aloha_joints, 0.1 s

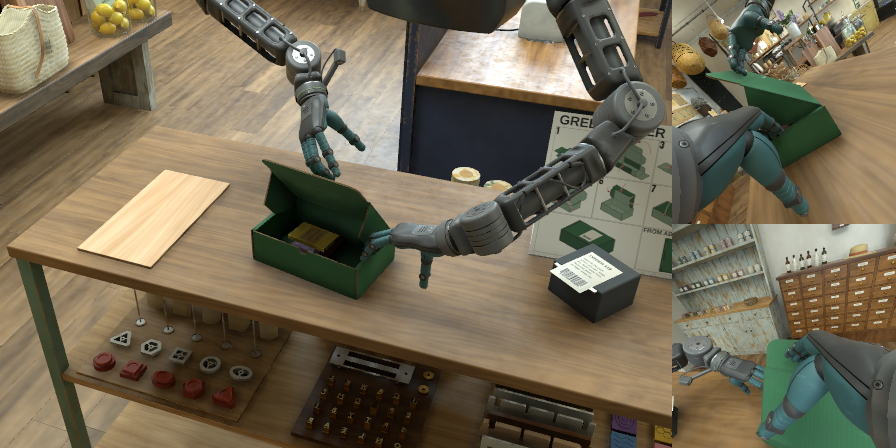R joints 85 43 -118 125 3 -35 143, 426 27 1073, -7 72 -69, 100 10 0, 96, tips 15 -12 123, 21 106 124, 4 108 125, -12 104 122. L joints 28 46 -52 82 113 -54 -87, 475 174 907, 3 -32 -95, -7 94 -32, 96, tips 15 12 123, 21 -103 125, 4 -107 126, -13 -107 122. Torso joints 510. Base. Camera 1488 665 1776, -70 -44 -57, -53 85 1
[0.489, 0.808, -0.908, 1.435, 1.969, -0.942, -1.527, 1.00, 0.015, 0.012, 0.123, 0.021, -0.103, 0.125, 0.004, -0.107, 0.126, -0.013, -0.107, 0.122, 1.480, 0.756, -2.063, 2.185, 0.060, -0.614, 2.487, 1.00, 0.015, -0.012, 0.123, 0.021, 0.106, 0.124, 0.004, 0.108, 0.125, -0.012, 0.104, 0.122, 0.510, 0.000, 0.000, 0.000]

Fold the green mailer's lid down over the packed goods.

[0.523, 0.832, -0.935, 1.477, 1.911, -0.958, -1.458, 0.94, 0.015, 0.013, 0.123, 0.021, -0.091, 0.128, 0.005, -0.095, 0.128, -0.012, -0.107, 0.122, 1.552, 0.605, -2.093, 2.093, 0.212, -0.740, 2.451, 1.00, 0.015, -0.012, 0.123, 0.021, 0.106, 0.124, 0.004, 0.107, 0.125, -0.012, 0.109, 0.121, 0.508, 0.000, 0.000, 0.000]
